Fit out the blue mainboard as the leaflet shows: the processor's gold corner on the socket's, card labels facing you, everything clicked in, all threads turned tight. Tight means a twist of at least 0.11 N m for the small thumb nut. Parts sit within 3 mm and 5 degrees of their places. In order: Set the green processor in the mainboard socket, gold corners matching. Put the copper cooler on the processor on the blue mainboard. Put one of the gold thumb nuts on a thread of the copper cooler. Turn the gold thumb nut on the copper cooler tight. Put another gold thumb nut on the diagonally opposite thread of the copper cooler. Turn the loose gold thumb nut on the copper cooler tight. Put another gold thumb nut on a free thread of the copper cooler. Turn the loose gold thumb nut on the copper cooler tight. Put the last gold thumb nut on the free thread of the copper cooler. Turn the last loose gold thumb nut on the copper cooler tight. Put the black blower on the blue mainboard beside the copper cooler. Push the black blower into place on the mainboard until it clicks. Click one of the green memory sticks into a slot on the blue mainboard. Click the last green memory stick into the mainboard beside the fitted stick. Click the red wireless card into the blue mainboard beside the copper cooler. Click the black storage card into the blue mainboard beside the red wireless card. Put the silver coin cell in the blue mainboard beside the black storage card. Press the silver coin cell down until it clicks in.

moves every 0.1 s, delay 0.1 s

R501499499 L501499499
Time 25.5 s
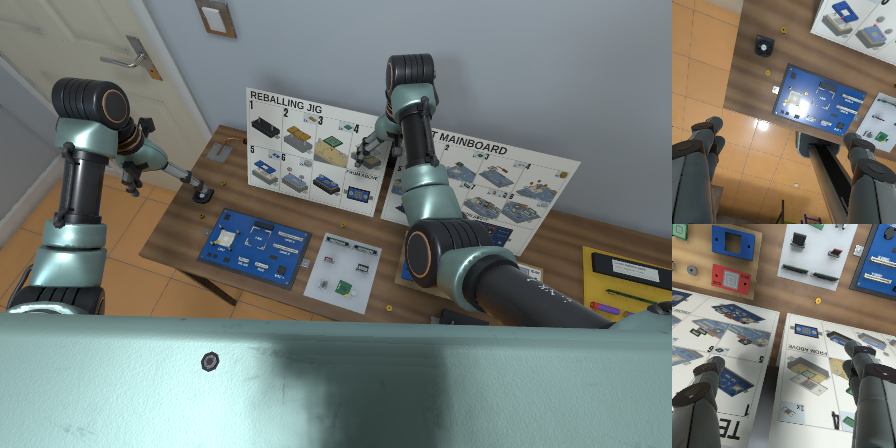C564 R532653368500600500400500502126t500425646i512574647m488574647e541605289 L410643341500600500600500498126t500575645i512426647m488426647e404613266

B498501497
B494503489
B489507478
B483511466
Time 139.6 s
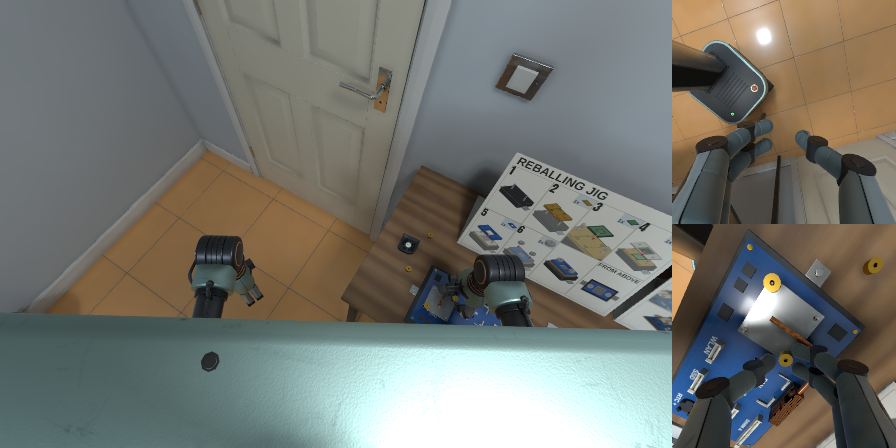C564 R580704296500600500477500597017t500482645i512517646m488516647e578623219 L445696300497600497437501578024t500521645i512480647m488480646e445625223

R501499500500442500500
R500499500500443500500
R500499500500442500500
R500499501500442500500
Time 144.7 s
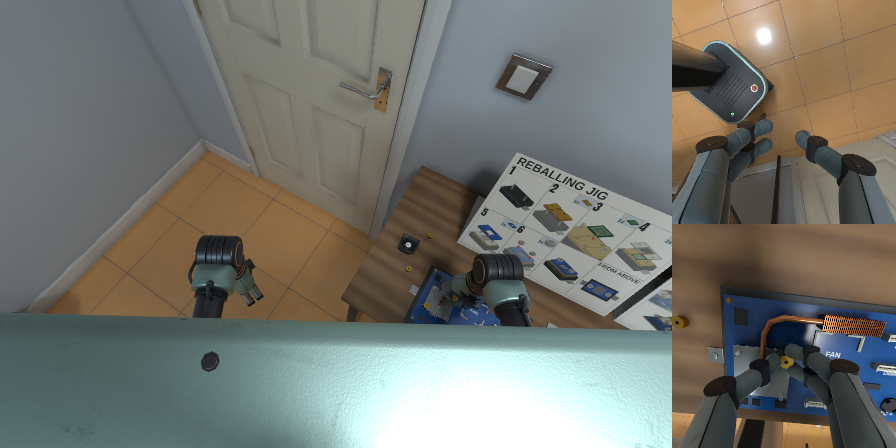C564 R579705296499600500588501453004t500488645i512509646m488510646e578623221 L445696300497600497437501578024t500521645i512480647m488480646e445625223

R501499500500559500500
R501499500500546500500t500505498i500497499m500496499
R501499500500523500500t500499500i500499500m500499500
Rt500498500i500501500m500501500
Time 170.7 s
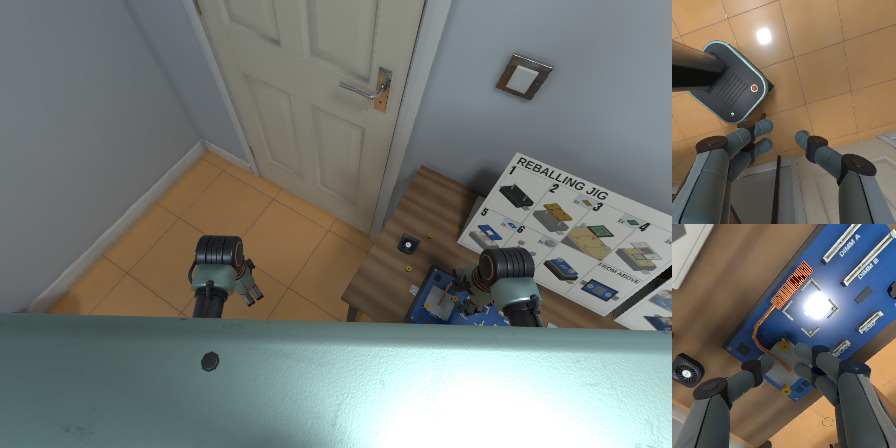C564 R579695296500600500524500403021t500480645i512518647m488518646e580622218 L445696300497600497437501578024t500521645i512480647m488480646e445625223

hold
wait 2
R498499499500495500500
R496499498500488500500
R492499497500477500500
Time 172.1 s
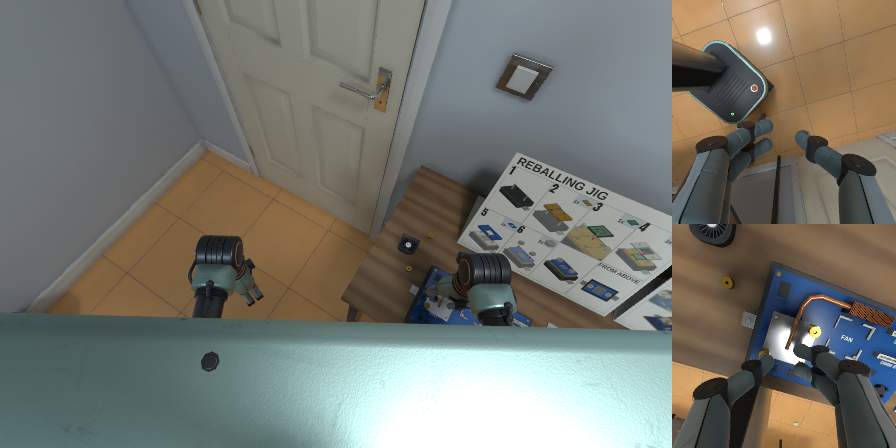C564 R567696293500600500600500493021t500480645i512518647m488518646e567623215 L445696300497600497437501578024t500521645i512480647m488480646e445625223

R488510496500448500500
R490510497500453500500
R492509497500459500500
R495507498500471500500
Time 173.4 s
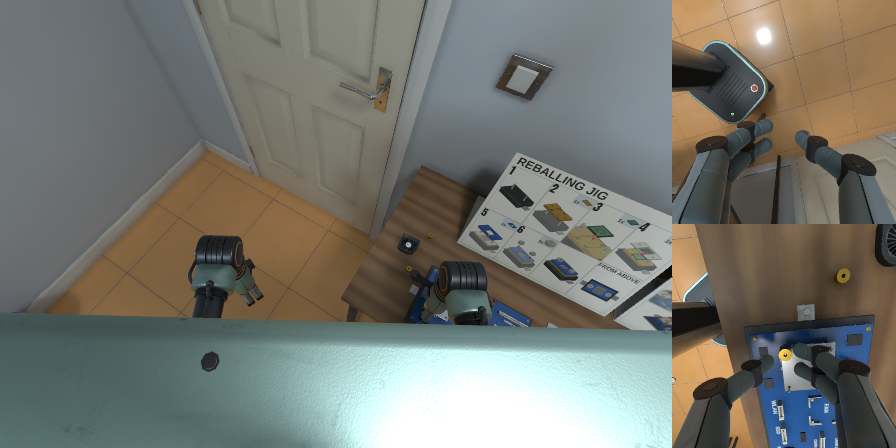C564 R560702291500600499556500583021t500480645i512518647m488518646e558624214 L445696300497600497437501578024t500521645i512480647m488480646e445625223

R501506499
R501506499
R500504499
hold
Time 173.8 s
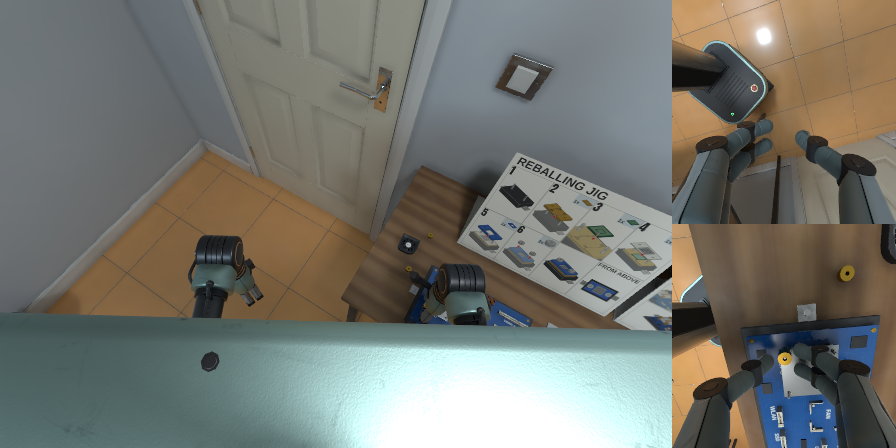C564 R561705291500600500556500583021t500480645i512518647m488518646e559624215 L445696300497600497437501578024t500521645i512480647m488480646e445625223

R500500500t500503500i500496500m500497500
Rt500504500i500495500m500496500
Ri500495500
Rt500504500i500495500m500496500
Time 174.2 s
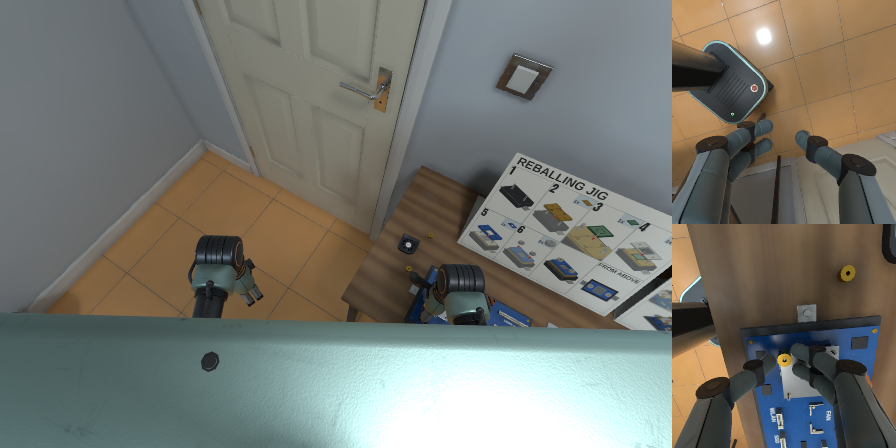C564 R561705291500600500556500583015t500483645i512515647m488516646e559624215 L445696300497600497437501578024t500521645i512480647m488480646e445625223

Rt500504500i500495500m500496500
Rt500504500i500495500m500496500
Rt500499500i500499500m500496500
Rm500496501
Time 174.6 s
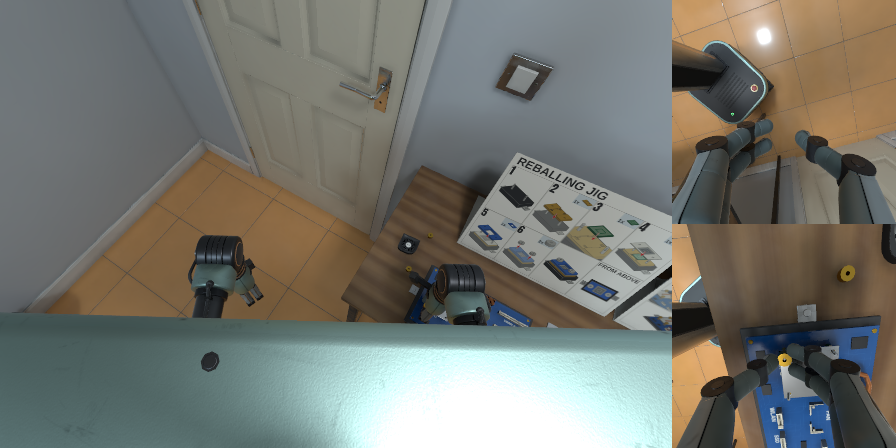C564 R561705291500600500556500583008t500486646i512511647m488511646e559624215 L445696300497600497437501578024t500521645i512480647m488480646e445625223

Rm500496501
Rm500495500
Rt500503499i500497499m500498499
Rt500510497i500492497m500494497
Rt500513495i500490496m500492496
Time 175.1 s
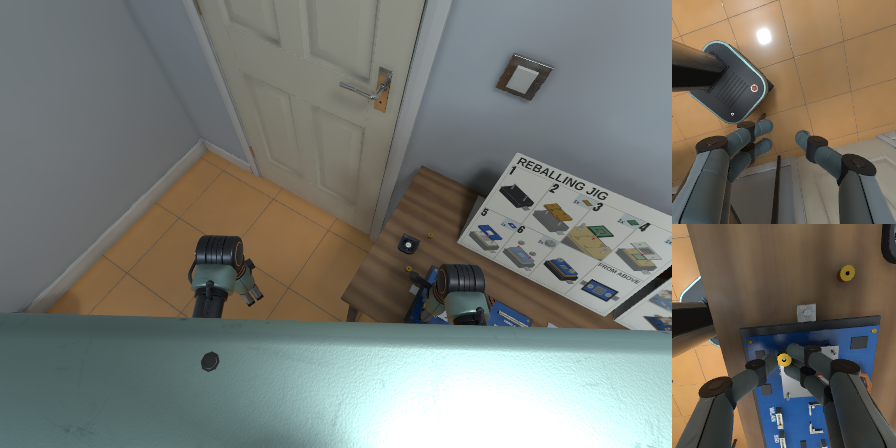C564 R561705291500600500556500583007t500485645i512511647m488507647e559624215 L445696300497600497437501578024t500521645i512480647m488480646e445625223

Rt500511495i500490496
R500499499500503500500i500489496
R500499500500519500500t500510496m500497499
R500499500500537500500i500488495
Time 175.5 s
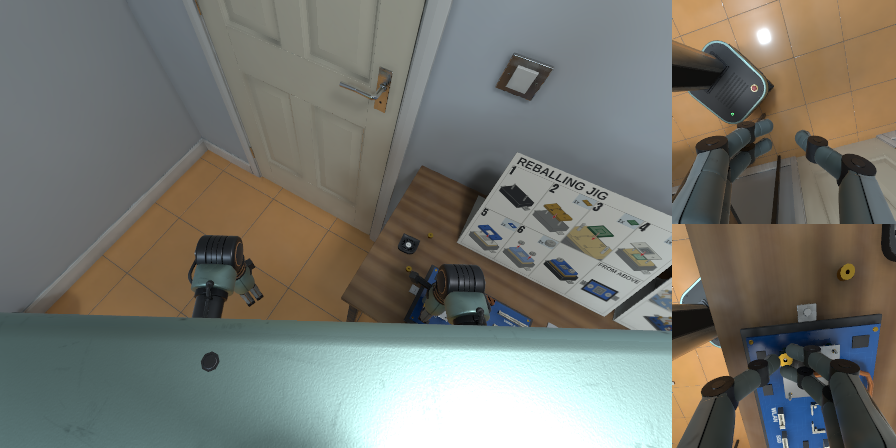C564 R561705291500600500560500580002t500488644i512510647m488503645e559624215 L445696300497600497437501578024t500521645i512480647m488480646e445625223

R500499500500545500500t500510496
R501500500500547500500t500511495i500490496m500495497
R501500499500546499500t500513494i500489495m500492496
R501500498500543499500t500515493m500489495
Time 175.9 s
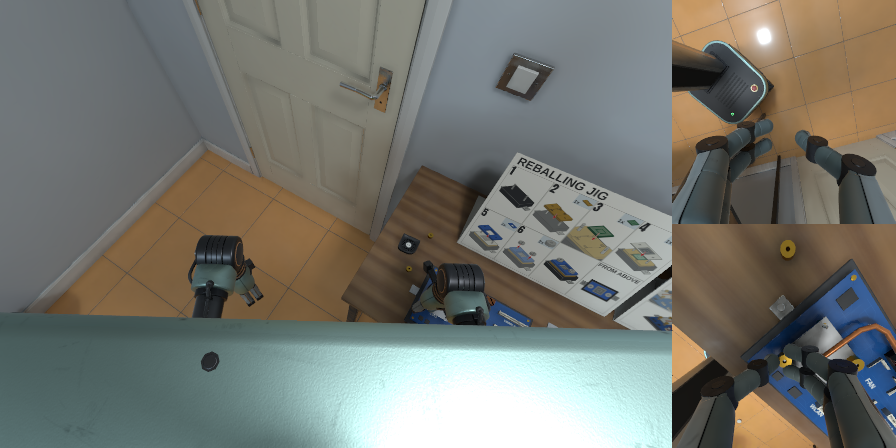C564 R560705291500600500596500527003t500487645i512507646m488506646e559624215 L445697300497600497437501578024t500521645i512480647m488480646e445625223

R500500498500528500500t500516492
R501499498500511500500
R501499498500502500500i500490496
hold
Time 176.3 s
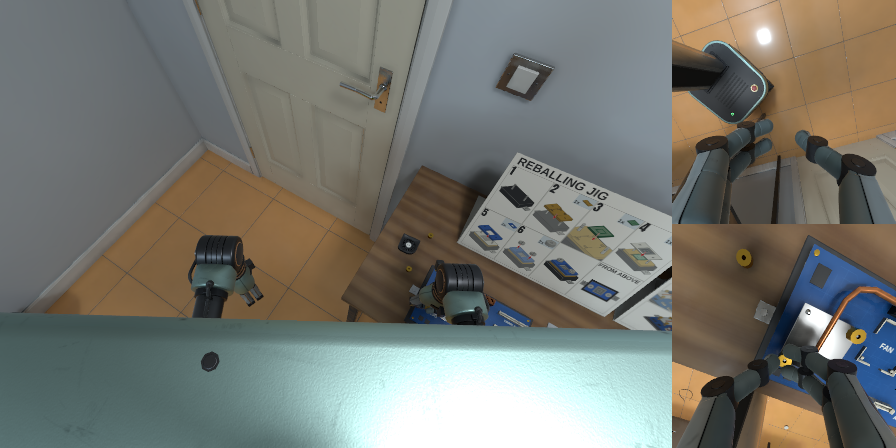C564 R560705291501600500600499493001t500487645i512507646m488503645e558624215 L445697300497600497437501578024t500521645i512480647m488480646e445625223

R501499498500504500500
R501499498500524500500
R500499498500542500500
R500500498500532500500
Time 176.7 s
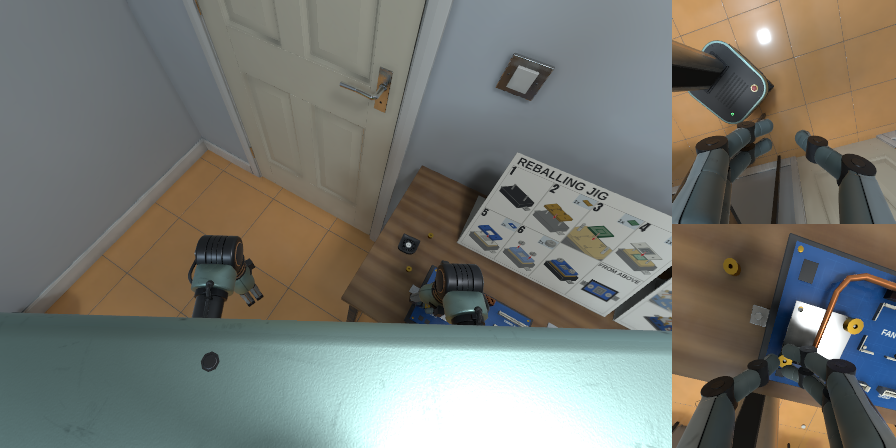C564 R560705291501600500596499471001t500487645i512506645m488505646e558624215 L445697300497600497437501578024t500521645i512480647m488480646e445625223

R500500497500514500500
Rt500515493m500487494
hold
Rt500512495i500496498m500489495
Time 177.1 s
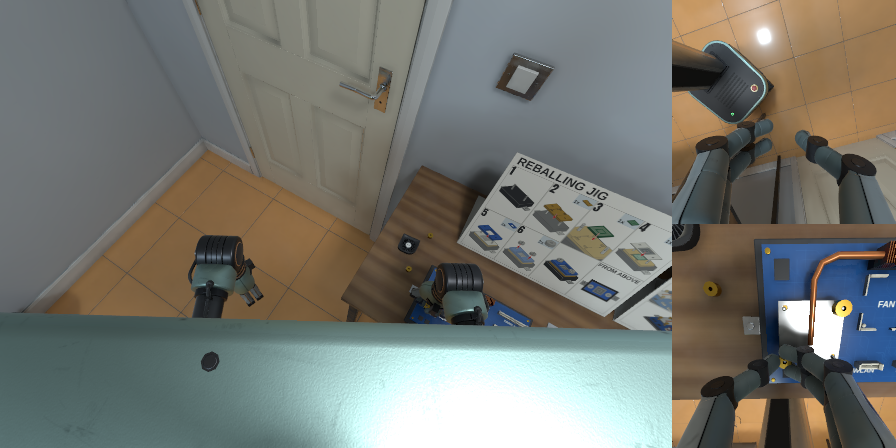C564 R560705291501600500587499451001t500487644i512503645m488507646e558624215 L445697300497600497437501578024t500521645i512480647m488480646e445625223

R500499497t500504499i500499500m500496499
R500498496t500499500i500501500m500501500
R499496496t500498500i500502500m500502500
R499494497t500497500i500504500m500503500
R499488496t500497500i500505500m500504500
R499482496t500495500i500513501m500509500
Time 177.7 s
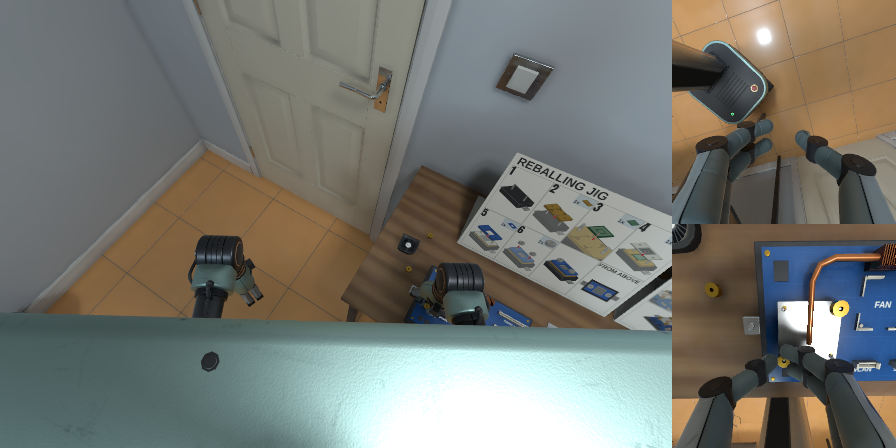C564 R560704291501600500587499451006t500484645i512504645m488510647e558624214 L445696300497600497437501578024t500521645i512480647m488480646e445625223

R499479499t500497500m500507500
R499481500t500499500i500508501
R500488500i500504501
R500496500
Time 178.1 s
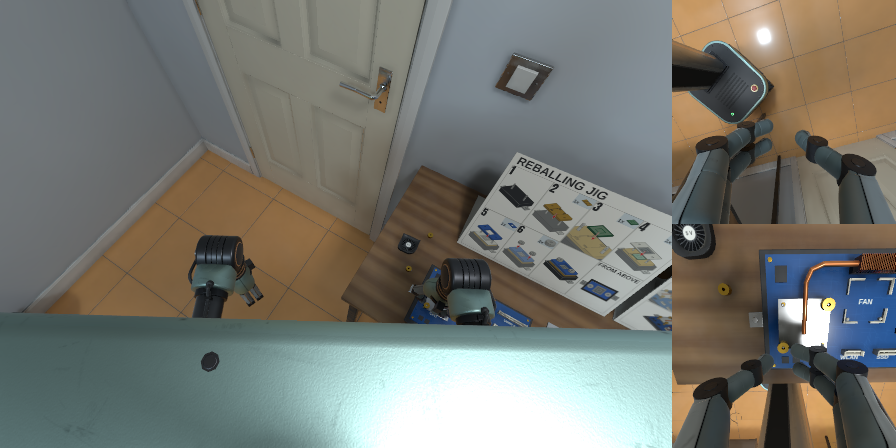C564 R560696291501600500587499451019t500480645i512516646m488517647e557623213 L445696300497600497437501578024t500521645i512480647m488480646e445625224

hold
hold
hold
R501499504500495500500t500499500i500502500m500501500
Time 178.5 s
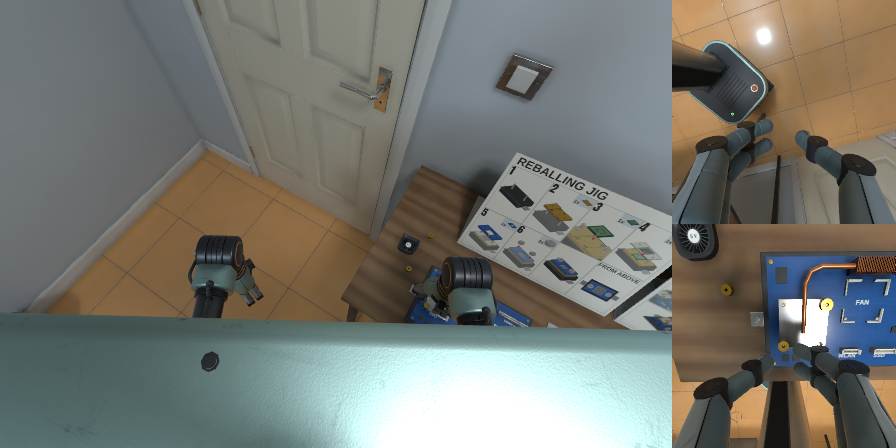C564 R560695291501600500587499452020t500481645i512517646m488518647e557623213 L445696300497600497437501578024t500521645i512480647m488480646e445625223

R502499511500488500500
R505499521500477500500i500501500m500501500
R507499531500467500500
R508499540499459500500
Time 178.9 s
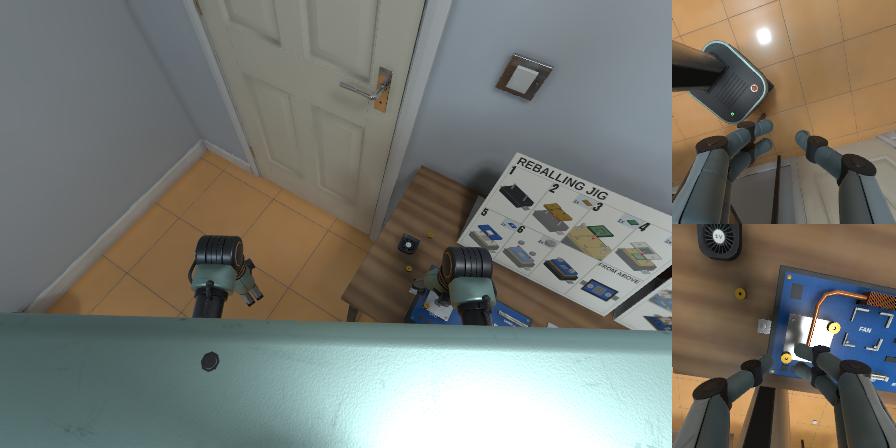C564 R561695298501600500597499475022t500480645i512519646m488519647e559624218 L445696300497600497437501578024t500521645i512480647m488480646e445625224

R509499546499454500500
R510499548500451501500
R510499547500450501500
R510499546500450500500
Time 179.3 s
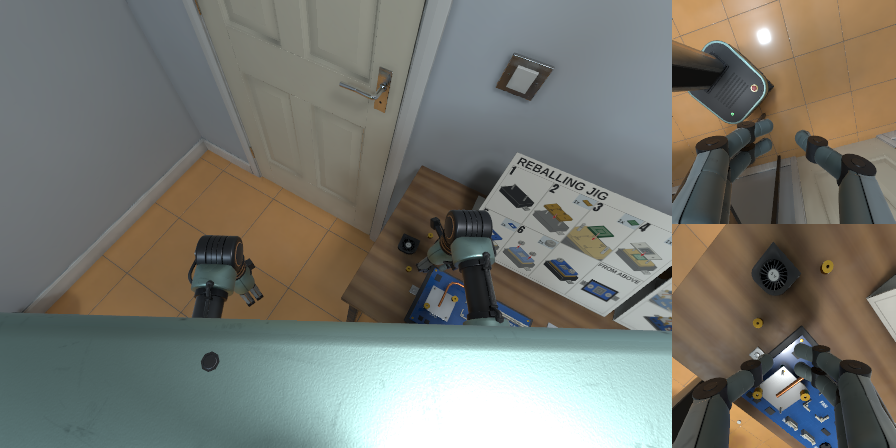C564 R565695317500600499591500542022t500480645i512519646m488519647e563627236 L445696300497600497437501578024t500521645i512480647m488480646e445625223

R509500546501451500500
R508504541501454500500
R507509535500458500500
R506512528500464500500
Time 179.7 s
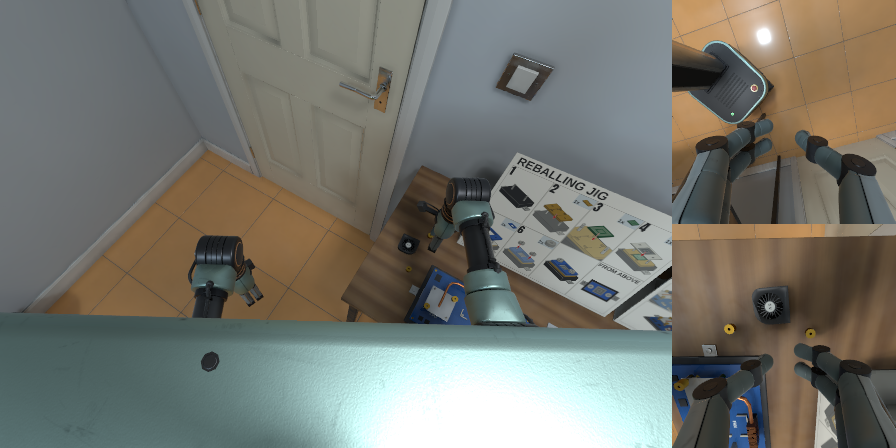C564 R569697336500600499542501591022t500480645i512519646m488519647e565625256 L445696300497600497437501578024t500521645i512480647m488480646e445625223

R504513520501471500500
R502511512501480500500
R501506506501488500500
R501502502
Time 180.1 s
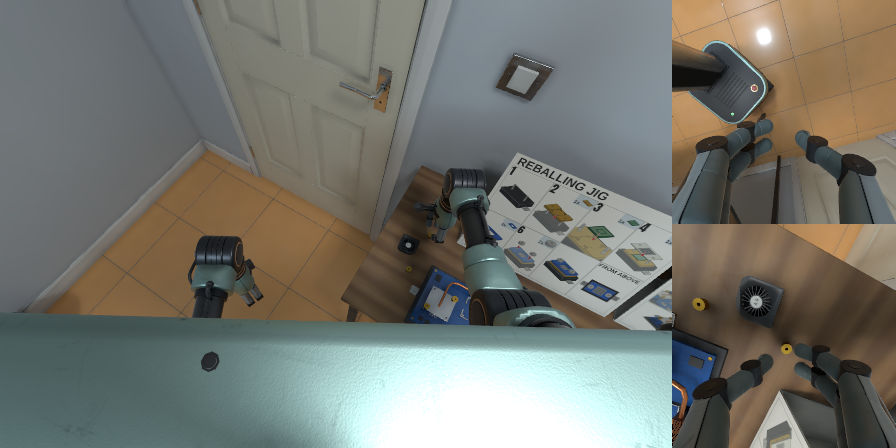C564 R571703344500600499505501600022t500480645i512519646m488519647e566621268 L445696299497600497437501578024t500521645i512480647m488480646e445625223

hold
R500499499500500500500
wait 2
R500503499500499500500
R501508498
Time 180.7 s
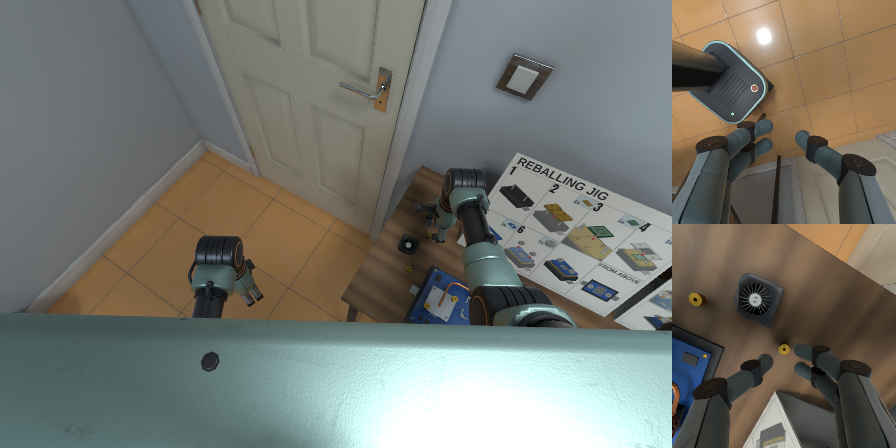C564 R571703345500600500503500600022t500480645i512519646m488519647e566620269 L445696299497600497437501578024t500521645i512480647m488480646e445625223

R501513498501499501500
R501516498
R501516498
R500512499
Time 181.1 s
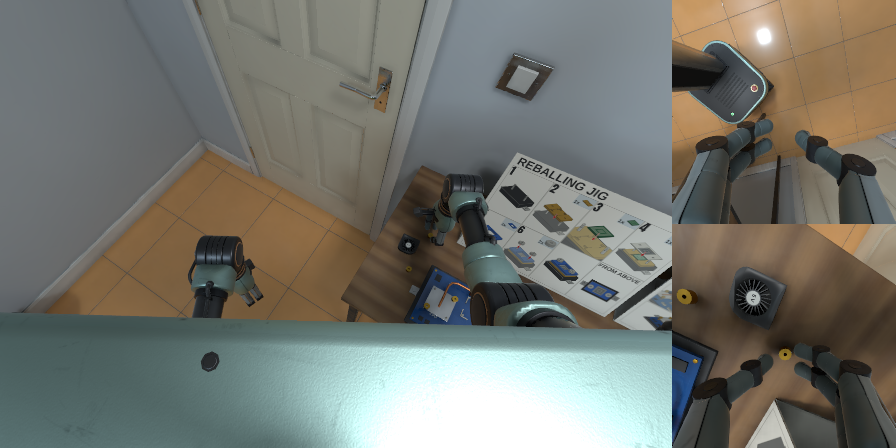C564 R571709344500600500501500600022t500480645i512519646m488519647e566620271 L445696300497600497437501578024t500521645i512480647m488480646e445625223

R499508499
R499504499
R500501499
hold
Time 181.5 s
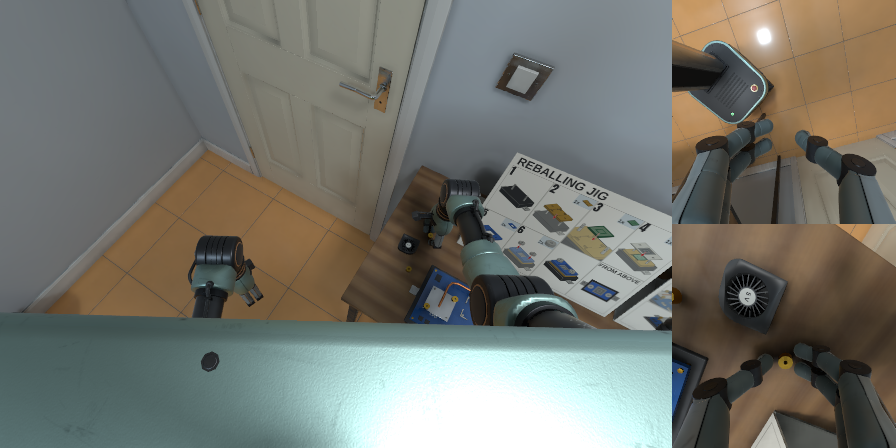C564 R571713344500600500501500600022t500480645i512519646m488518647e566619273 L445696299497600497437501578024t500521645i512480647m488480646e445625223

Rm500501500
Rt500504500i500496500m500496500
Rm500495500
Rt500504500i500495500
Rt500504500i500495500m500495500
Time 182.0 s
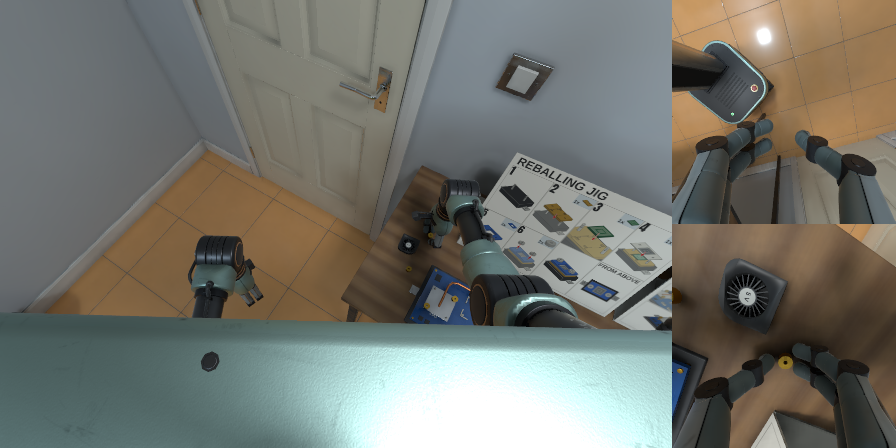C564 R571713345500600500501500600017t500482645i512517646m488516647e566619273 L445696300497600497437501578024t500521645i512480647m488480646e445625223

Rt500504500i500495500m500495500
Rt500505500i500495500m500495500
Rt500505500i500495500m500495500
Rt500499500i500495500m500495500
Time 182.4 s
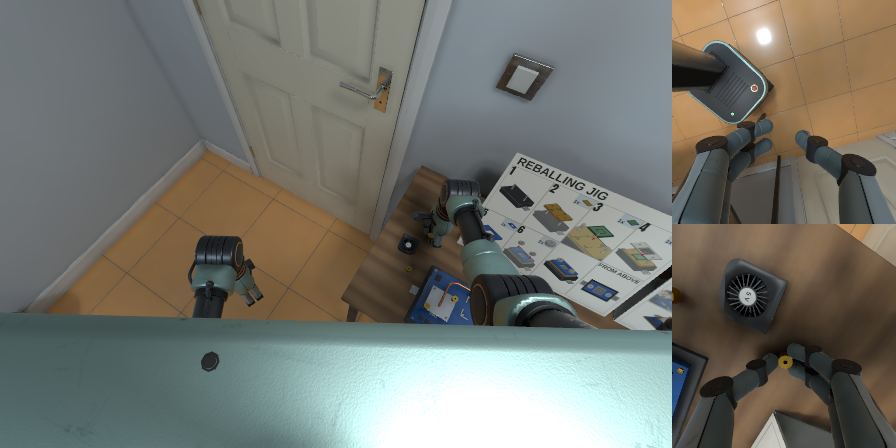C564 R571713345500600500501500600008t500486645i512511647m488511647e566619273 L445696300497600497437501578024t500521645i512480647m488480646e445625223

Rt500503499i500498499m500498499
Rt500507497i500496498m500496498
Rt500511495i500495497m500495497
Rm500494497
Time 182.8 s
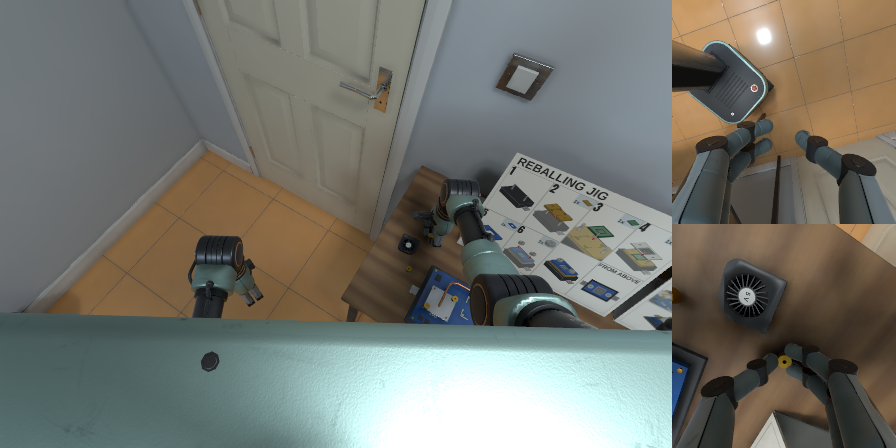C564 R571713345500600500501500600006t500486645i512509647m488509647e566619273 L445696300497600497437501578024t500521645i512480647m488480646e445625223

R500499499i500494497m500493497
R500497499t500509497
R500493499i500493497
R500485499
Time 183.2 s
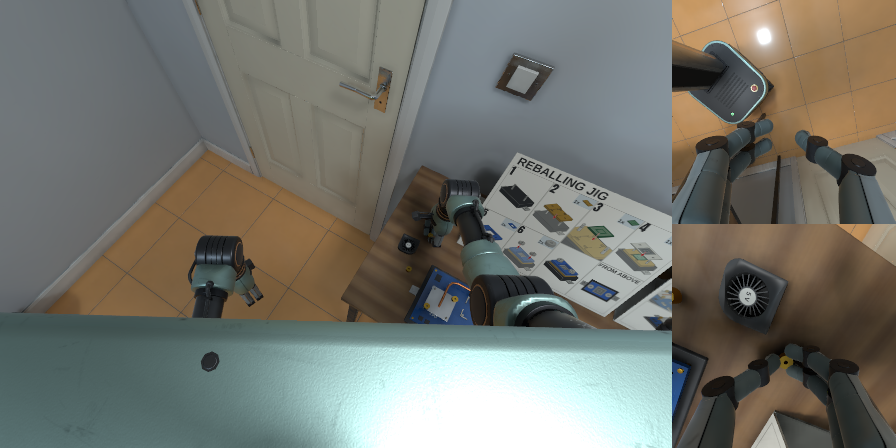C564 R571713344500600500501500600004t500488645i512509646m488509646e566619273 L445696300497600497437501578024t500521645i512480647m488480646e445625223

R500478498
R500479498
R500483499
R500490500
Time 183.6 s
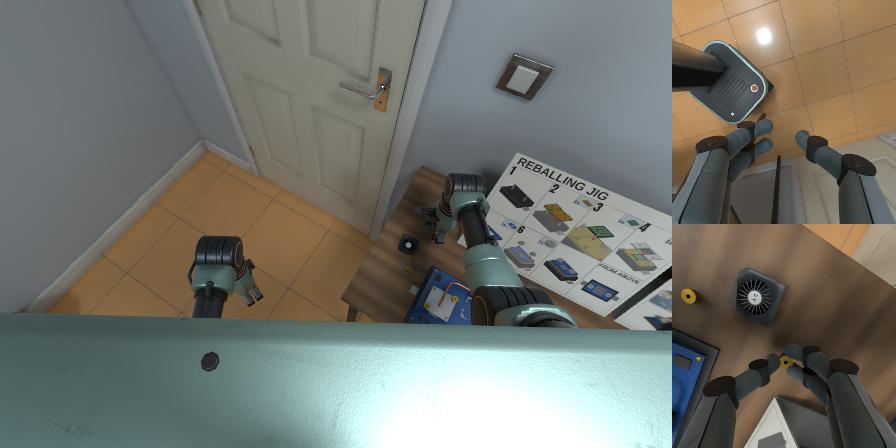C564 R571705344500600500501500600004t500488645i512509646m488509646e567621269 L445696299497600497437501578024t500521645i512480647m488480646e445625223

hold
hold
hold
hold
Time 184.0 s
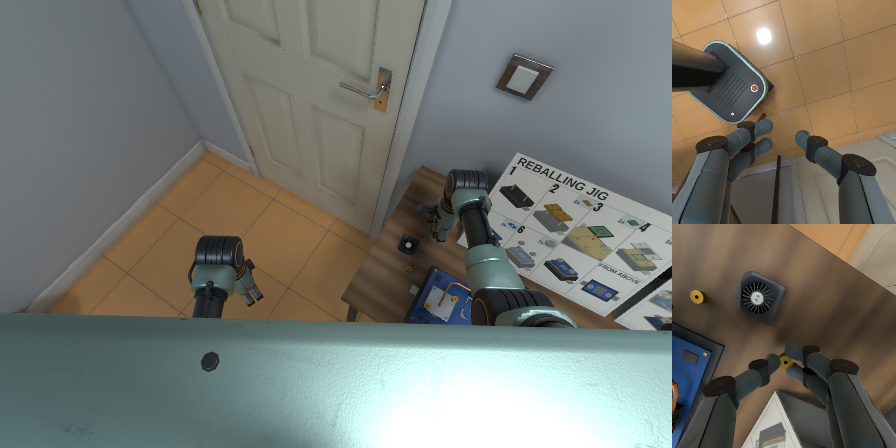C564 R571703344499600500501500600004t500488645i512509646m488509646e567621268 L445696299497600497437501578024t500521645i512480647m488480646e445625223

R500497497500495500500
R499494494500488500500
R499490490500478499500
R499487486500468499500
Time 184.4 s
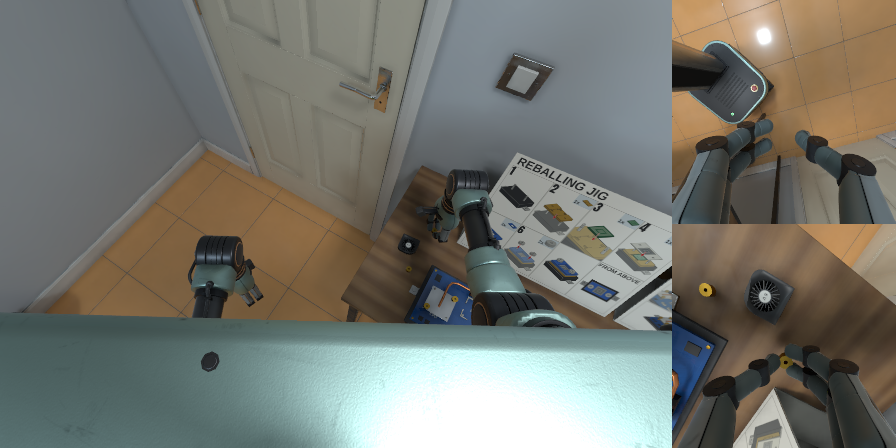C564 R571701343500600500488500599004t500488645i512509646m488509646e567621267 L445696299497600497437501578024t500521645i512480647m488480646e445625223

R498486482500460500500
R498487479500454500500
R498490476500452500500
R498494475500452500500
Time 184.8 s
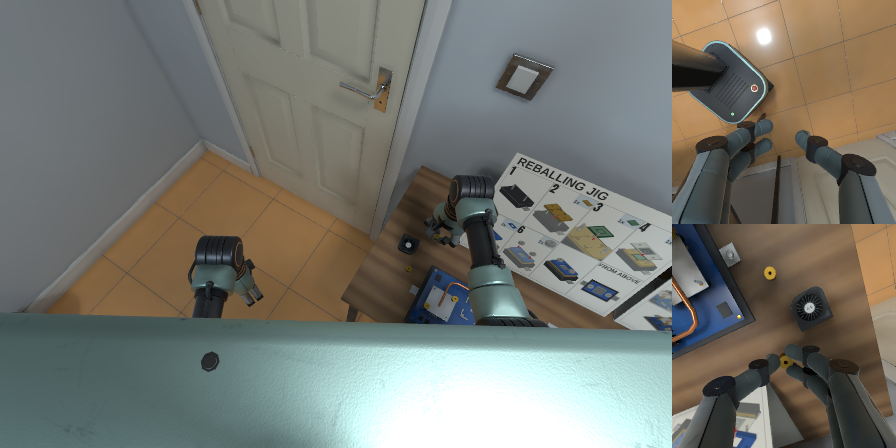C564 R571696335500600501433500574004t500488645i512509646m488509646e567624258 L445696299497600497437501578024t500521645i512480647m488480646e445625223

R498497474500452500500
R497499473500452500500
R497499472500451500500
R497499472500451500500
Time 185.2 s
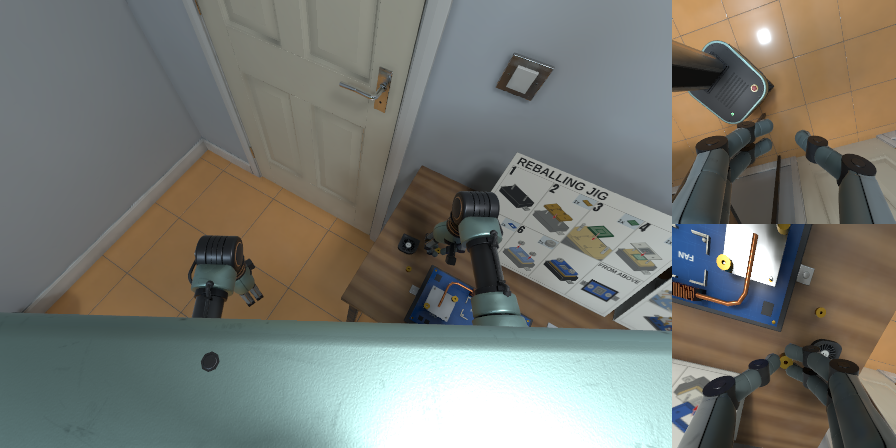C564 R570695324500600501401499512004t500488645i512509646m488509646e567626246 L445696300497600497437501578024t500521645i512480647m488480646e445625223

R498500472500452499500
R498501472500452499500
R497503473500451500500
R497505476500452500500
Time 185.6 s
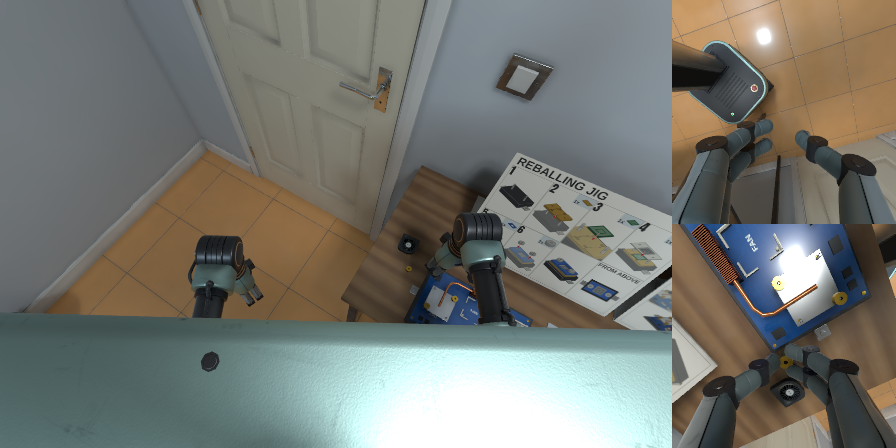C564 R569695313500600501417500444004t500488645i512509646m488509646e567627235 L445696300497600497437501578024t500521645i512480647m488480646e445625223

R498508479499456500500
R498510483499462500500
R499509488500473500500
R499506493500484500500
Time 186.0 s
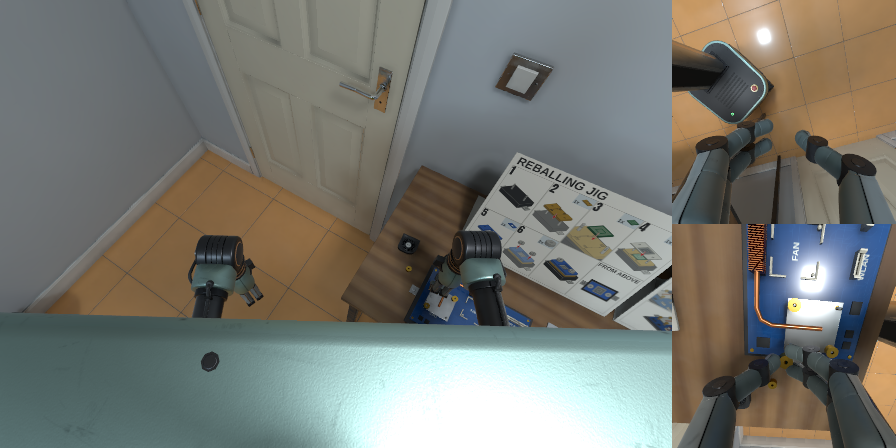C564 R568699305500600500464499407004t500488645i512509646m488509646e567626227 L445696300497600497437501578024t500521645i512480647m488480646e445625223

R500502497500493500500
hold
hold
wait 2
R500501499501499500500
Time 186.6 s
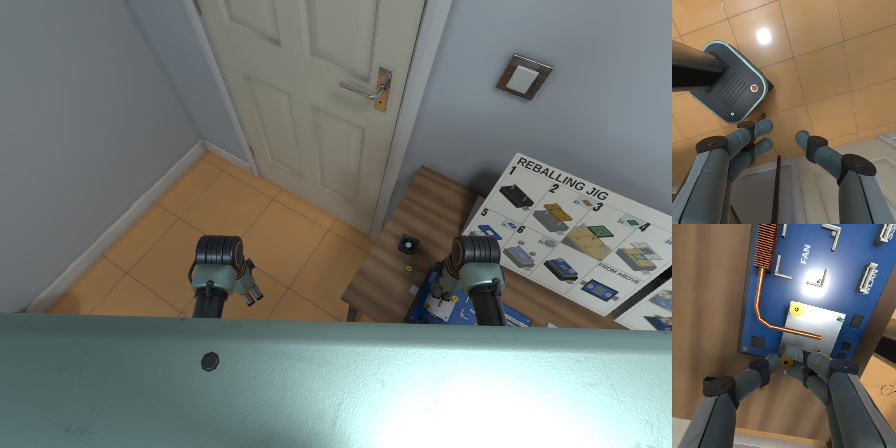C564 R568700304499600500473500404004t500488645i512509646m488509646e567626226 L445696300497600497437501578024t500521645i512480647m488480646e445625223

R500504499
R500506499500500499500
R499506500
R499506499
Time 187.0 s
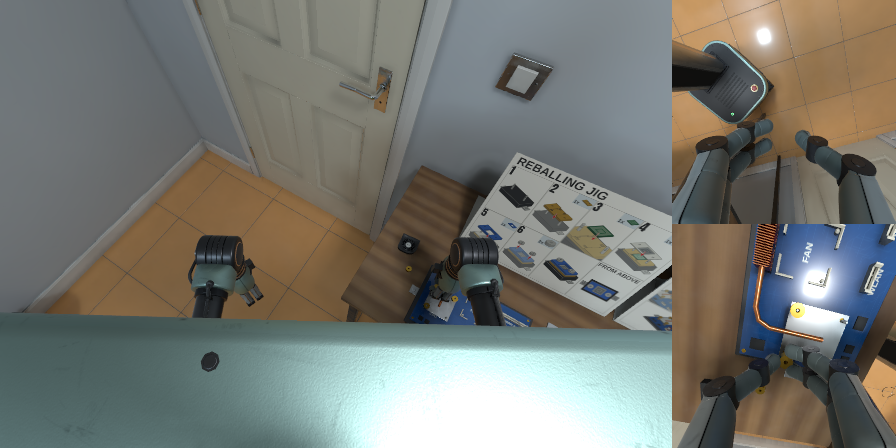C564 R568703304500600500474500403004t500488645i512509646m488509646e566626226 L445696300497600497437501578024t500521645i512480647m488480646e445625223

R500505499
R500503499
R500502499
hold
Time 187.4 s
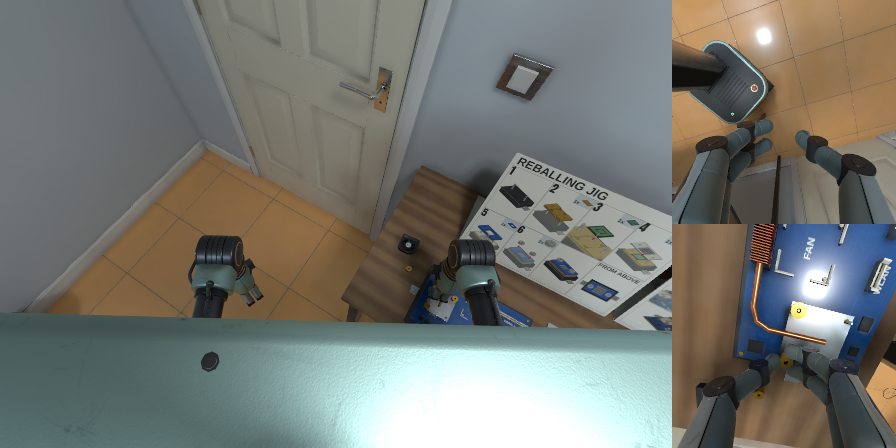C564 R568705304500600500474500403004t500488645i512509646m488509646e566626227 L445696300497600497437501578024t500521645i512480647m488480646e445625223

hold
hold
R500500499
Ri500495498
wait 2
R500499499501524500500
R500498500501547500500
R501499500500555500500
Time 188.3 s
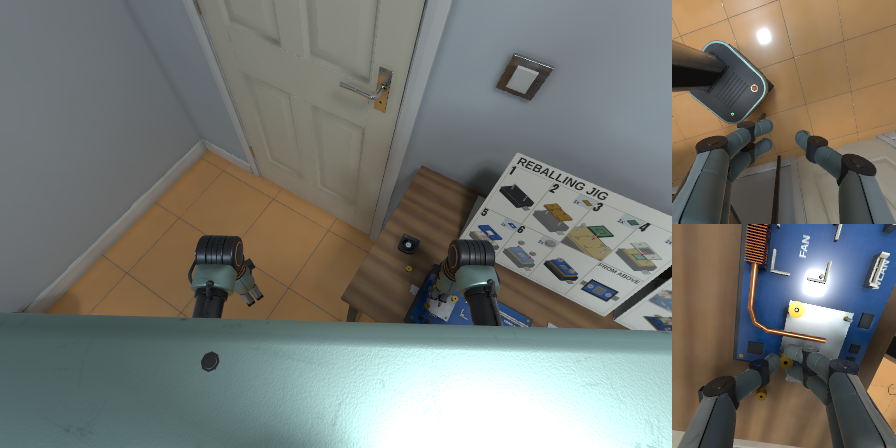C564 R568705304500600500461501408004t500488645i512509646m488509646e566626226 L445696300497600497437501578024t500521645i512480647m488480646e445625223

R501499499500557500500
R500499499500557500500
R500499499500557500500
R500499499500558500500
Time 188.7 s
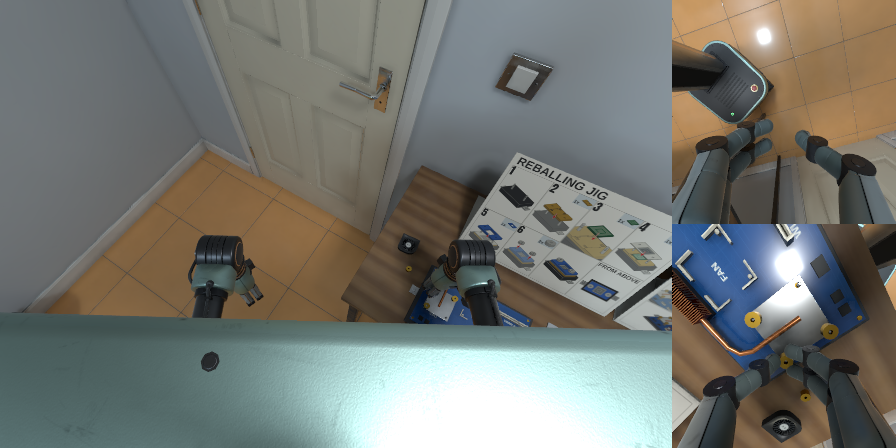C564 R568705303501600500406501467004t500488645i512509646m488509646e566626227 L445696300497600497437501578024t500521645i512480647m488480646e445625223

R500499499501558500500
R500499499501557500500
R500499499500558500500
R499499499500557500500
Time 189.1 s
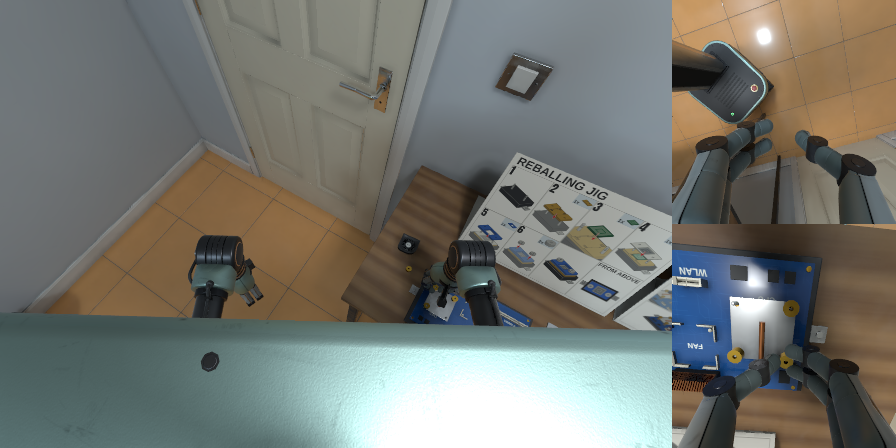C564 R568705303500600500413500550004t500488645i512509646m488509646e566626226 L445696300497600497437501578024t500521645i512480647m488480646e445625223

R499499499500557500500
R499499499500557500500
R499499499500557500500
R499499499500558500500
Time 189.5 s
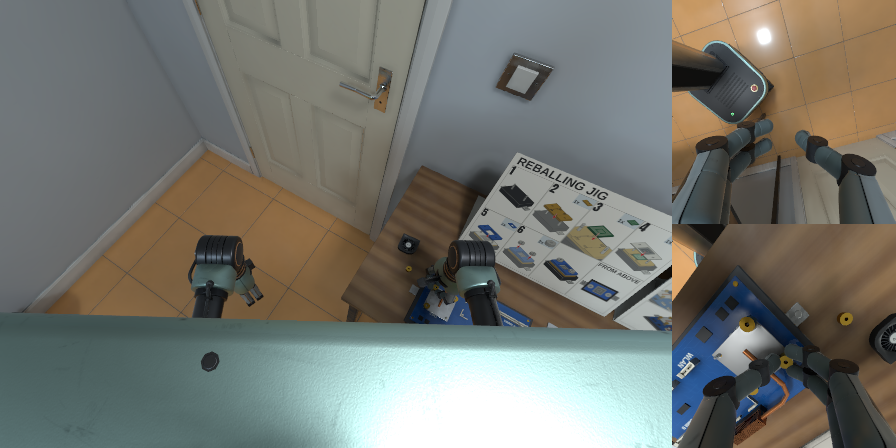C564 R568705303500600499480501598004t500488645i512509646m488509646e566626226 L445696300497600497437501578024t500521645i512480647m488480646e445625223

R499499500500557500500
R499499500500557500500
R499499500500558500500
R499499500500557500500
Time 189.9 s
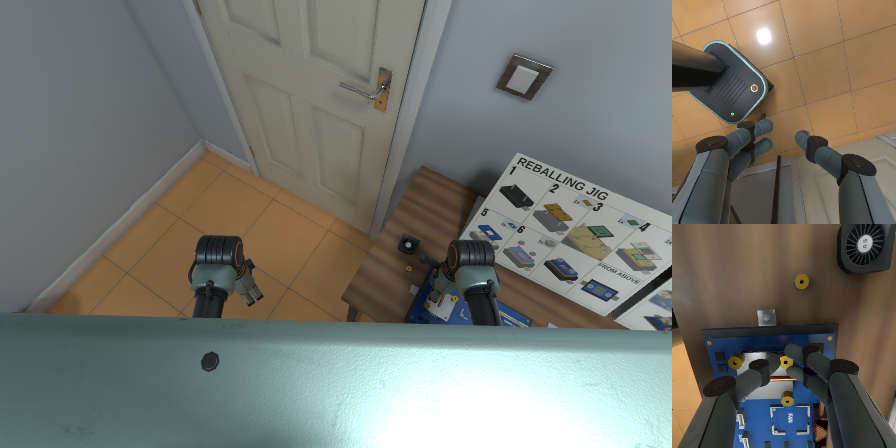C564 R567705303500600499560501580004t500488645i512509646m488509646e565626227 L445696300497600497437501578024t500521645i512480647m488480646e445625223

R499499500500557500500
R500499500501557500500
R500499500501558500500
R500499500500557500500
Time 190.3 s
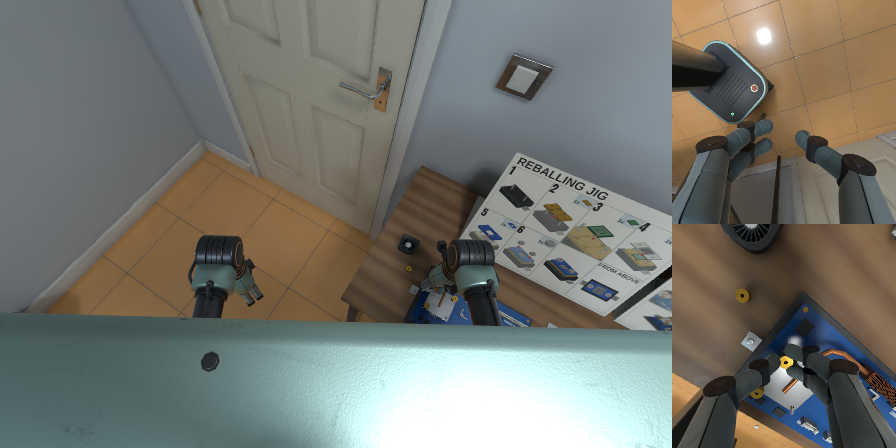C564 R567705303499600500600501507004t500488645i512509646m488509646e565626226 L445696300497600497437501578024t500521645i512480647m488480646e445625223

R500499500500558500500
R500499500500557500500
R500499500500559500500
R500499500500556500500i500495498
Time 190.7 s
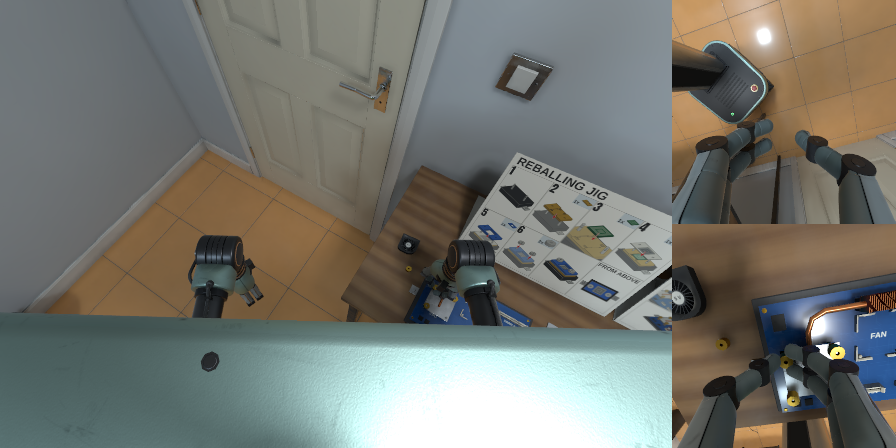C564 R567705304500600501571501430004t500488645i512509646m488509646e565626227 L445696300497600497437501578024t500521645i512480647m488480646e445625223

R500499500500540500500t500504498i500498499m500497499
R500499500500518500500t500499500i500501500m500501500
Rt500498500i500502500m500502500
Rt500497500i500503500m500502500
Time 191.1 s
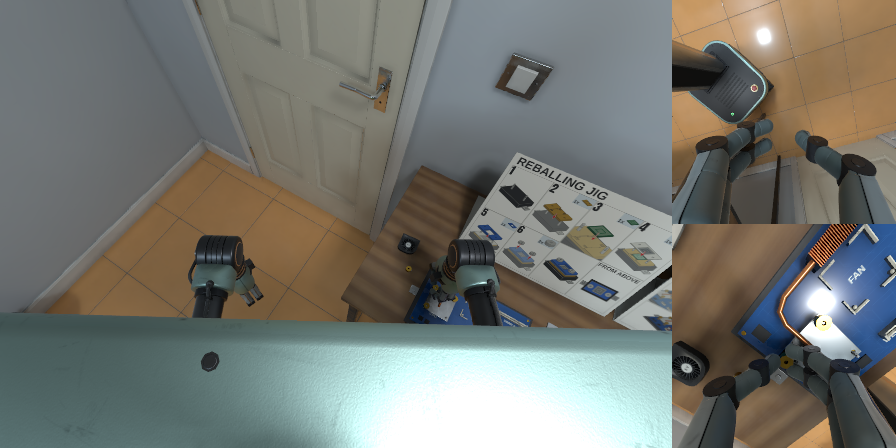C564 R567705304500600500522501402006t500487645i512510646m488511647e566626227 L445696300497600497437501578024t500521645i512480647m488480646e445625223

R500499499500500500500t500496500i500503500m500503500
Rt500498500
hold
R500499499500499500500i500502500m500502500
R499498499500483500500
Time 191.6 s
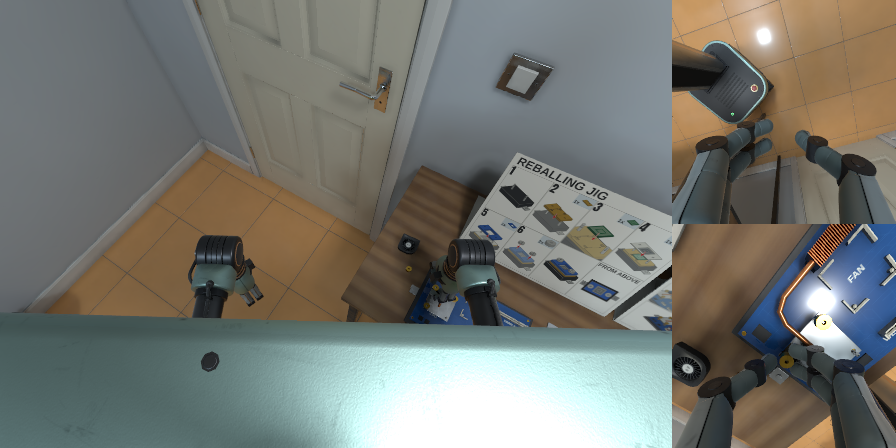C564 R567705304500600500521500402013t500484645i512513646m488514647e566626227 L445696300497600497437501578024t500521645i512480647m488480646e445625223

R499497499500460500500t500499500i500502500
R499497498500446500500
R499498498500442500500
R499499498500443500500
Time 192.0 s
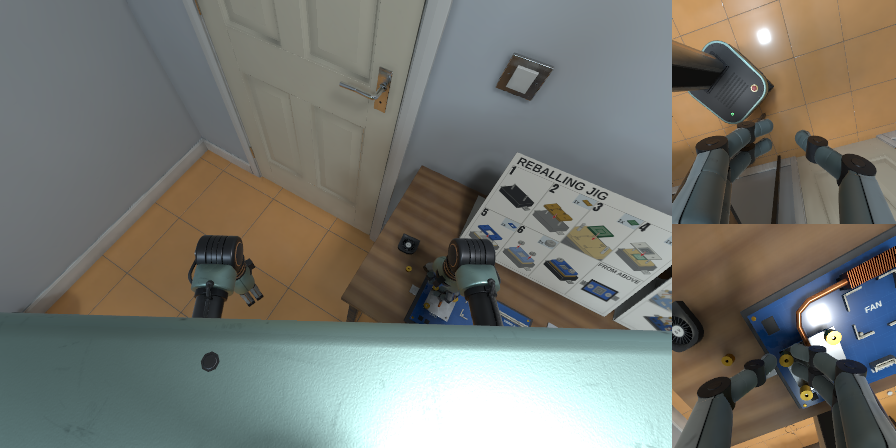C564 R567704304500600500565500424015t500483645i512515646m488516647e566626227 L445696300497600497437501578024t500521645i512480647m488480646e445625223

R499500498500442500500
R500500498500442500500
R500499498500442500500
R500499498500442500500
